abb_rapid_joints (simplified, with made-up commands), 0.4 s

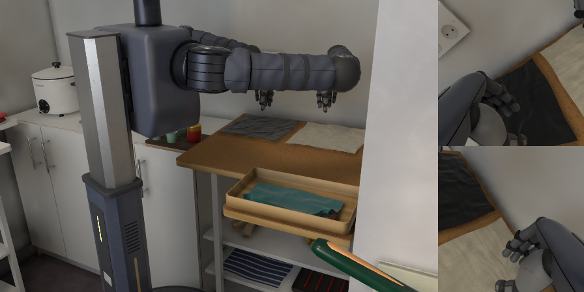R joints 84 36 -87 75 92 -51 -11, 660 -136 986, 0 1 -100, 68 73 1, 32, tips 12 10 124, 21 57 125, 4 57 125, -13 57 122, -27 59 109. L joints 90 18 -97 103 52 -94 111, 541 24 987, 3 -2 -100, -92 -40 -2, 33, tips 12 -9 125, 21 -57 125, 4 -57 125, -13 -58 121, -27 -59 109. Torso joints 721. Base. Camera -556 -983 1421, 60 71 -37, 75 -66 -3
T_ROB_R: MoveAbsJ [83.7,36.3,-86.9,75.3,92.0,-51.0,-10.7], v10, fine, tool0;
T_ROB_R: g_MoveTo 32.2;
T_ROB_R: Set_thumb [12.4,10.0,124.2];
T_ROB_R: Set_index [21.4,57.2,125.3];
T_ROB_R: Set_middle [4.0,57.1,125.1];
T_ROB_R: Set_ring [-12.8,57.2,122.0];
T_ROB_R: Set_little [-27.4,59.5,109.1];
T_ROB_L: MoveAbsJ [90.0,17.6,-97.4,103.4,51.9,-94.4,110.8], v10, fine, tool0;
T_ROB_L: g_MoveTo 32.7;
T_ROB_L: Set_thumb [12.0,-9.3,124.7];
T_ROB_L: Set_index [21.0,-57.0,125.4];
T_ROB_L: Set_middle [4.3,-57.0,125.3];
T_ROB_L: Set_ring [-12.8,-57.8,121.5];
T_ROB_L: Set_little [-27.3,-59.2,109.2];
Set_torso [721.3];
Set_base [0.0,0.0,0.0];

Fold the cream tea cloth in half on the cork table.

T_ROB_R: MoveAbsJ [83.1,36.5,-86.8,73.9,91.5,-50.4,-10.8], v20, fine, tool0;
T_ROB_R: g_MoveTo 31.4;
T_ROB_R: Set_thumb [12.4,10.3,124.0];
T_ROB_R: Set_index [21.4,57.0,125.2];
T_ROB_R: Set_middle [4.0,57.3,125.1];
T_ROB_R: Set_ring [-12.8,57.9,122.0];
T_ROB_R: Set_little [-27.7,59.6,109.1];
T_ROB_L: MoveAbsJ [89.4,16.5,-97.6,100.3,51.1,-92.1,108.3], v40, fine, tool0;
T_ROB_L: g_MoveTo 31.8;
T_ROB_L: Set_thumb [12.0,-10.3,123.7];
T_ROB_L: Set_index [21.0,-57.6,125.5];
T_ROB_L: Set_middle [4.2,-57.6,125.3];
T_ROB_L: Set_little [-27.2,-59.2,109.2];
